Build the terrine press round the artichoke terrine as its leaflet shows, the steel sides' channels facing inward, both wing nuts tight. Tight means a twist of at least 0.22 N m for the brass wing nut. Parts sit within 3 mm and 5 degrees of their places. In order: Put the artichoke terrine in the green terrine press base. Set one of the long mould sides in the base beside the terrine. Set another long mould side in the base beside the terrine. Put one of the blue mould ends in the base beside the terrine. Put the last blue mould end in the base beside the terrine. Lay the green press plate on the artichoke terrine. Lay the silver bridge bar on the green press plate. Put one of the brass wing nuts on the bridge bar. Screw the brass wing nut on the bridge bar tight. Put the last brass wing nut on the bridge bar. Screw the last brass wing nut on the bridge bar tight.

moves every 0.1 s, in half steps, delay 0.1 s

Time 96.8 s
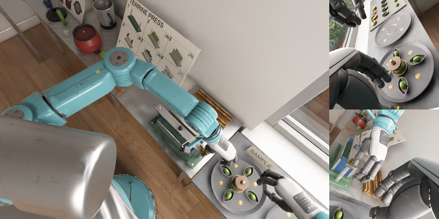C564 R576646260489596525462472588017t515531625i524562626m506563625e559624169 L547664285500600500411500545040t511481624i524426626m507425625e469616342

L463502513t506500500
L470502527t504504500
L486502535t502506500
L502502539t500507501
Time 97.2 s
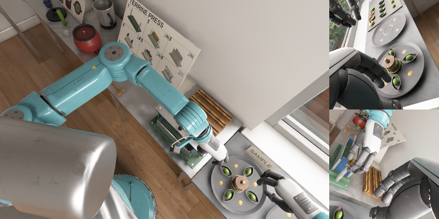C564 R576645260489596525462472588017t515531625i524562626m506563625e559624169 L540664286500600500411500545034t518475624i524426626m507425625e464615347

L518502535t498506501
L529502524t496505501
L537502510
L538500496t494501500
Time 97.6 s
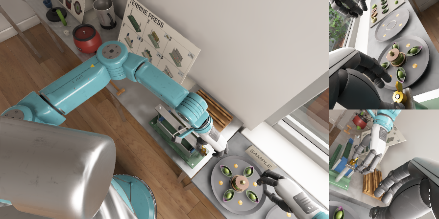C564 R575645260489596525462472588017t515531625i524562626m506563625e559624169 L542664293500600500411500545042t520483625i524426626m507425625e463617348

L531500480t495498499
L520500467t496496499
L505500461t498494499e516490481
L491500462t500493499
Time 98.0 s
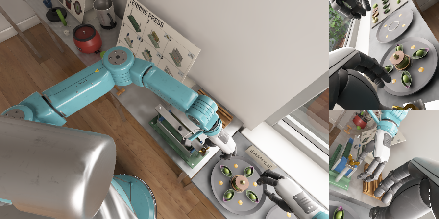C564 R575646260489596525462472588017t515531625i524562626m506563625e559624169 L548665290499600500411499545046t513487625i524426626m507425625e468617343

L478500470t503493499
L466500478t507494500
L459500495t508498501
L461500511t509501501
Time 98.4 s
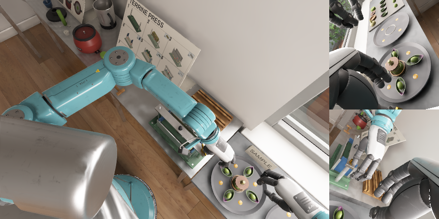C564 R576646260489596525462472588017t515531625i524562626m506563625e559625169 L545665284500600500411500545037t509477623i524426626m507425625e468616343

L472502523t509505502
L484504535t505508502
L500504539t501508501
L514502536t499507501
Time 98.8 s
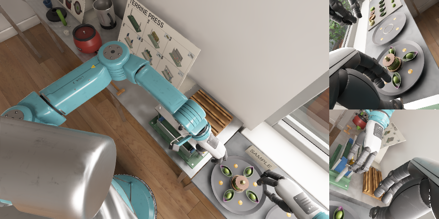C564 R575645260489596525462472588017t515531625i524562626m506563625e559625169 L540664288500600500411500545035t520476624i524426626m507425625e464616347

L529502524t497506500
L536502512t495504500
L536500495t493501500
L533500483t493498500
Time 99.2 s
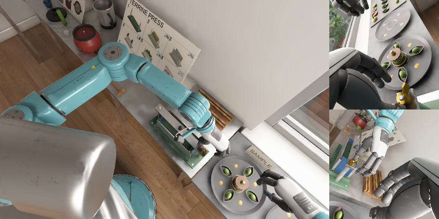C564 R575645260489596525462472588017t515531625i524562626m506563625e559625169 L544665293500600500411500545045t521485625i524426626m507425625e464617347

L521500469t494495500e521492474
L507500462t497493499
L491500464t499492499
L478500470t502491499
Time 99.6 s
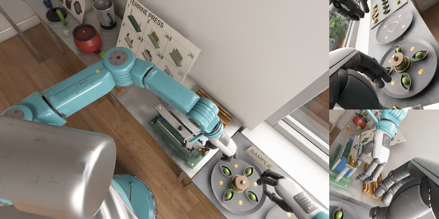C564 R575645260489596525462472588017t515531625i524562626m506563625e559624169 L549665288500600500411499545046t511487625i524426626m507425625e469616342

L466500478t507493500
L459500490t510497501
L462500509t509500501
L469504524t509504501
